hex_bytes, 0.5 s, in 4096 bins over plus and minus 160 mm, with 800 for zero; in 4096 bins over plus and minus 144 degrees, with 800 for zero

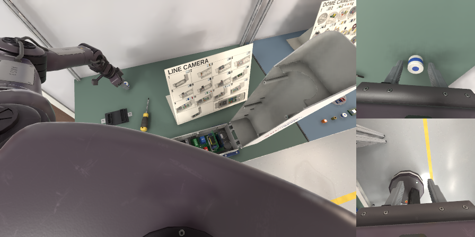R 525 553 -191, 0 100 0, 18 0 -98, 50. L -309 731 544, 26 95 16, -52 0 86, 53. Base. Head 20 66. Camera 1607, 0 91 41, 100 0 0

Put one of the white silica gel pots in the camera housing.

8008008008008008008AE800800800800800800CE9800800800800800
